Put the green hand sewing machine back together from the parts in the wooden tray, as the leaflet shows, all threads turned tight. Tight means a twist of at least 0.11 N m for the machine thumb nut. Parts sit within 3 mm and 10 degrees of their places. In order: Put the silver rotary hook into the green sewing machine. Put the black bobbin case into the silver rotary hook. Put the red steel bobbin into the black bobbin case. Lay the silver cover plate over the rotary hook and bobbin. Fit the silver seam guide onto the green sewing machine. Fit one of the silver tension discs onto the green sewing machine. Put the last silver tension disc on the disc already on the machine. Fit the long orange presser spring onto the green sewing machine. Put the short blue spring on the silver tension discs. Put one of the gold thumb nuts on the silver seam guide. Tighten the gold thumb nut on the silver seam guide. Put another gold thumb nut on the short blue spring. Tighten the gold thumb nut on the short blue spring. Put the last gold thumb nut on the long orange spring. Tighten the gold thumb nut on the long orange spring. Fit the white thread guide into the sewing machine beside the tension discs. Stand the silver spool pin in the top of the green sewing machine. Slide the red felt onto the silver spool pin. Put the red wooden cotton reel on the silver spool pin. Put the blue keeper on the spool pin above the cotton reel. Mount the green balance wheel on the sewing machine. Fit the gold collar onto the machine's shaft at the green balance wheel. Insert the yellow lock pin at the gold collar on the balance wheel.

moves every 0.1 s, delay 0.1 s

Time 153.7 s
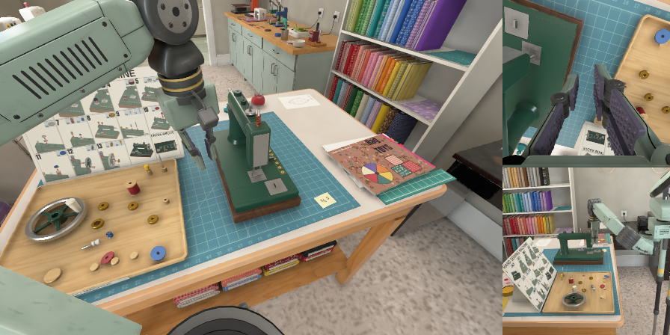C544 R470572333505600507425508435019e413539261 E483543

R455524488498471498500e491509461
R457523488498472498500e494509464
R457524487497472498500
R457523485497472498500
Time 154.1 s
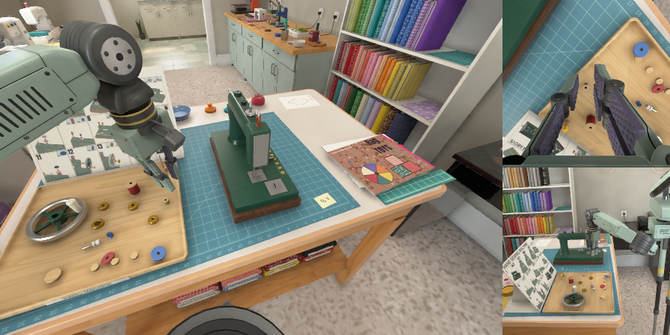C544 R450583328506600506461507408019e410543244 E483543

R458523485498472499500
R457524485498471499500
R457524486497471498500
R457523486497470498500e504503477
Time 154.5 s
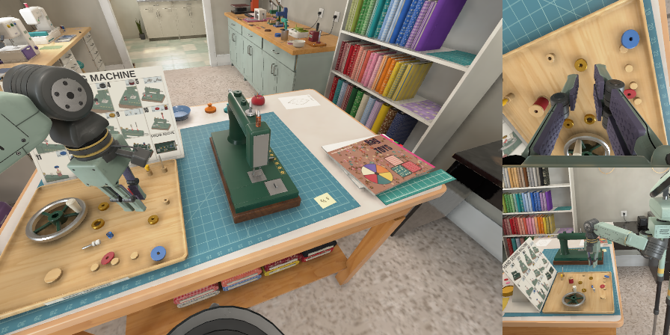C544 R430594321507600504505504400019e409548231 E483543

R459522487497471499500e504501480
R465518489498475499500e503502486
R473514492498481499500
R485508496499490500500
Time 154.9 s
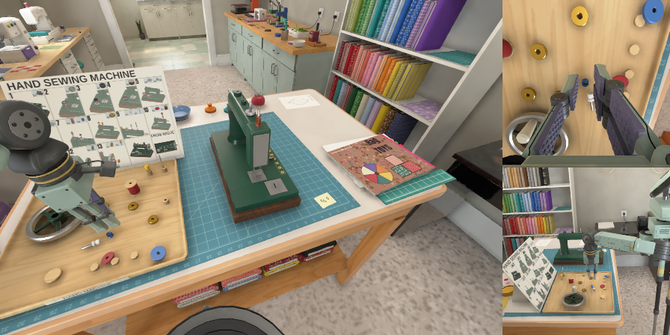C544 R415602317508600503542500409019e411548224 E483543

hold
hold
hold
R501512500
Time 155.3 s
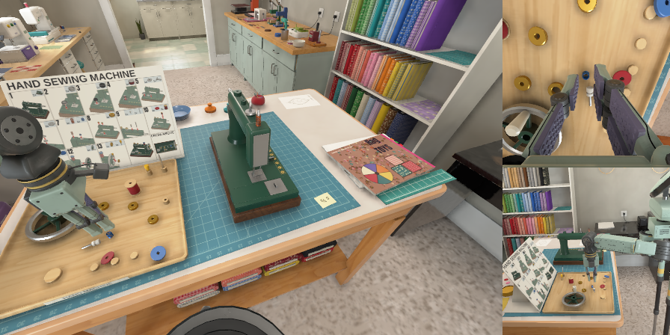C544 R414603316508600503544500410019e411549224 E483543

R502524501
R501524501
R500517500
R500509500
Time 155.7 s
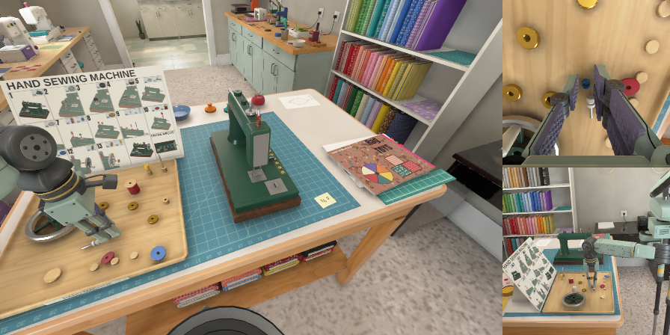C544 R414612316508600503544500410019e409553224 E483543

hold
hold
hold
R500500500500500500490
hold
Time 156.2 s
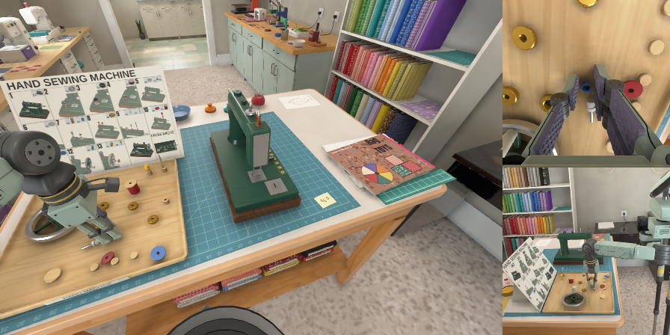C544 R414613317508600503544500410018e409553224 E483543

hold
hold
hold
R500500500500500500496
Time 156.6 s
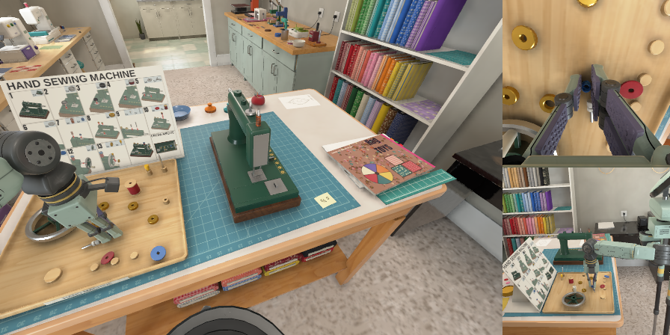C544 R414613317508600503544500410012e409553224 E483543

hold
hold
hold
hold
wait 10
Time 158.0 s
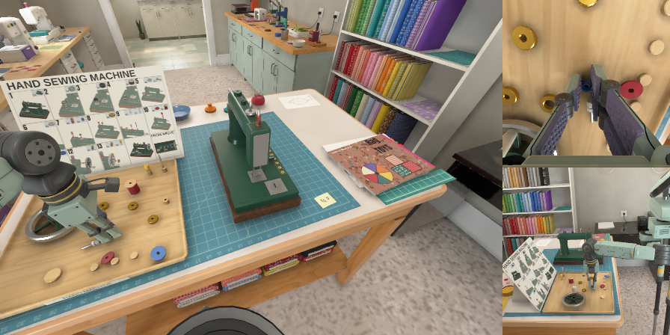C544 R414613317508600503544500410012e409553224 E483543

R503485502
R509471505501502500500
R522467513501505500500
R534472521501508499500
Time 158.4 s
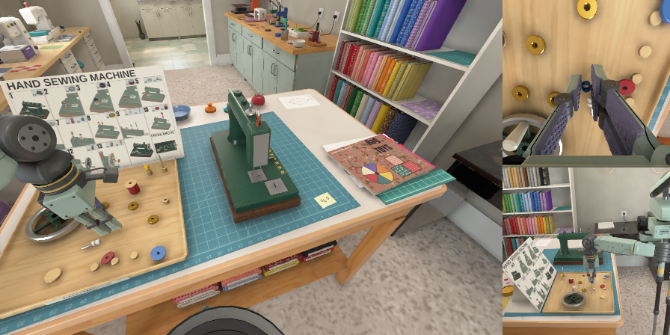C544 R419603319508600504541501409012e410549227 E483543

R540474525501510499500e494499531
R540475524500510499500e494501535
R541473525500510500500
R540473525501509500500
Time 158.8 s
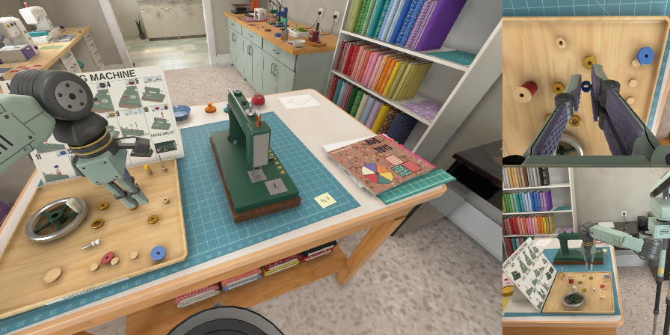C544 R437591330509600503527501404012e409546242 E483543

R541472525501509499500
R540472525502510499500e502498542
R540473526502510499500e503501543
R540476525503509498500
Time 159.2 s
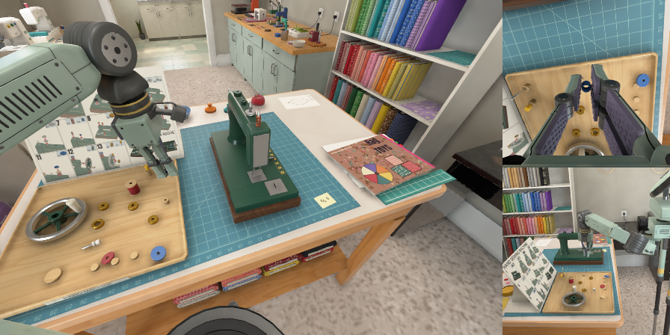C544 R455579341510599504512503401012e411543259 E483543

R542475526504509497500
R542475526504509497500
R542475526503510498500e516496541
R541474525502509499500e519499545
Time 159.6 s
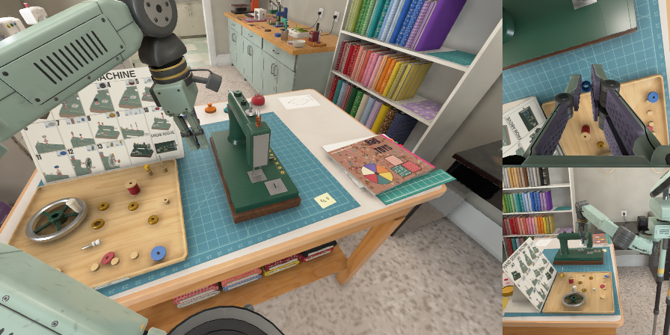C544 R474568352514599507498507400012e418539277 E483543

R538473524501509500500
R538471524500509502500
R538469523498509503500
R536471521496508504500
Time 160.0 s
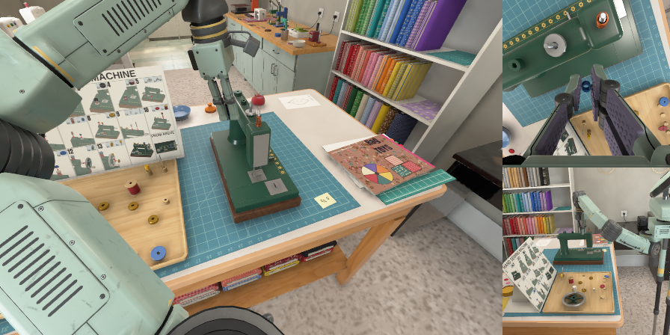C544 R491555362513599503484505401012e433532295 E483543

R528483518496506504500
R520496513497505504500
R510501506
R503501502
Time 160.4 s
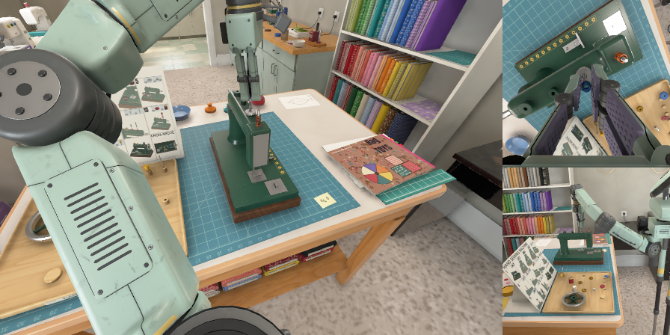C544 R501550368508600497476499403012e446529305 E483543

hold
hold
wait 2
R499501500
R498502501
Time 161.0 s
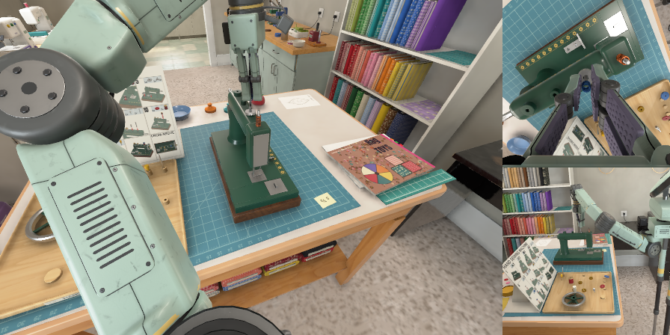C544 R501550368508600498476500403012e446529305 E483543

R499502501
R500502500
R500503500
R500503500
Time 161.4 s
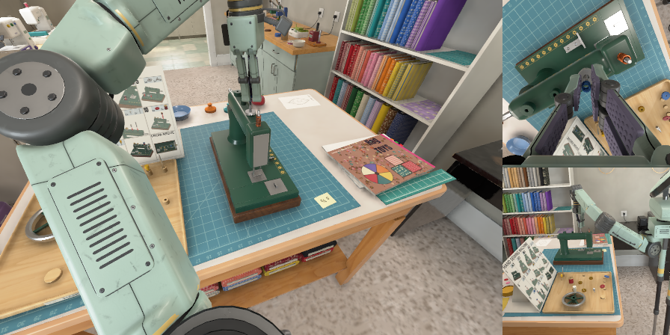C544 R500551368508600498476500403012e445530305 E483543

hold
hold
hold
R500507500
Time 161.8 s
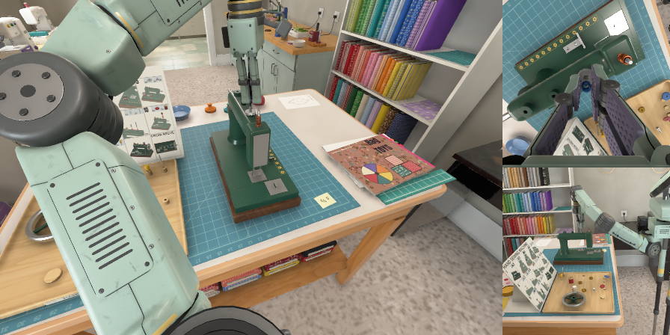C544 R500552368508600498476500403012e445530305 E483543

R500513500
R499513500
R500509500
R500505500
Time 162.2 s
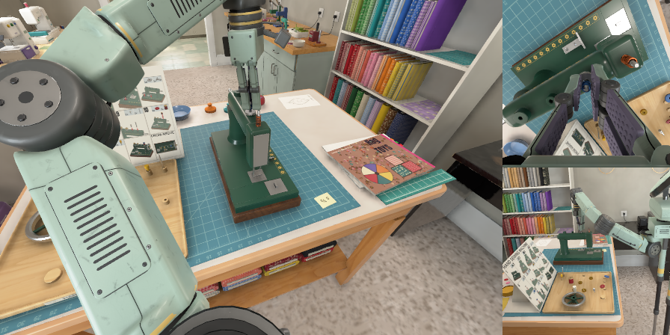C544 R500557368508600498476500403012e443532305 E483543

hold
hold
hold
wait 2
R500500500500500500510
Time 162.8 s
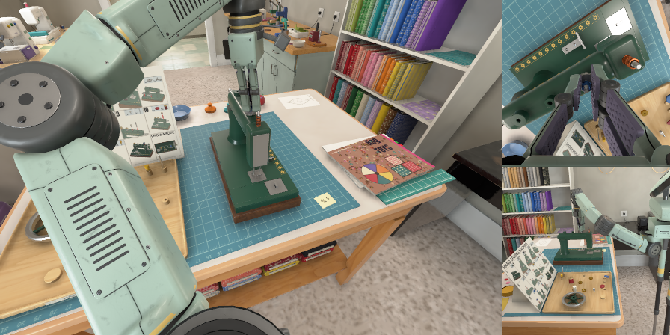C544 R500557368508600498476500403012e443532305 E483543

R500500500500500500507
hold
hold
hold
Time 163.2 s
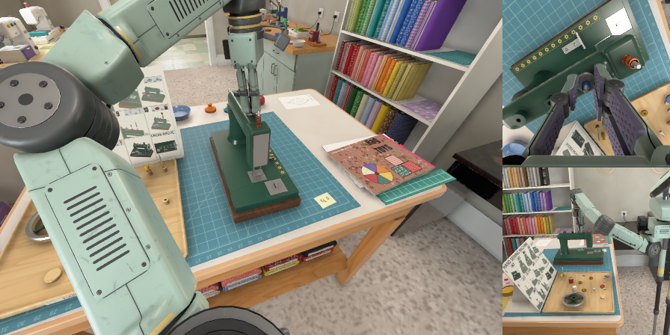C544 R500558368508600498476500403019e443532305 E483543

hold
R490492501500499502519
R479488502500498503500
R467500500500496504500
R456516498500495506500
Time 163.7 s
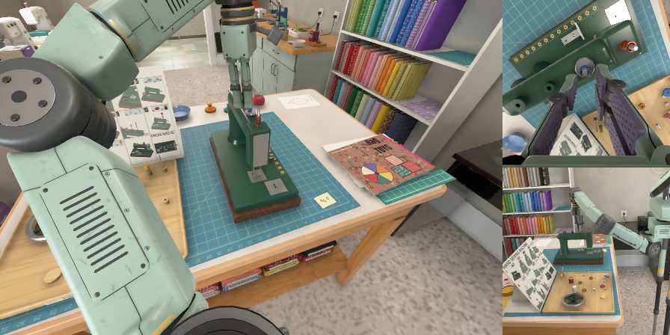C544 R491555369504600498480499402029e441531302 E483543

R453525491500494506500
R455527484500494506500
R460526478500494507500
R461527474500494507500
